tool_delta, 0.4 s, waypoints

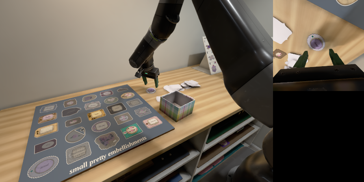R 86 362 729, 21 93 29, -82 1 57, 66. Base. Camera 403, -1 49 87, 100 1 0

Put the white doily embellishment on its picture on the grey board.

R507502504496542486494 B500500500
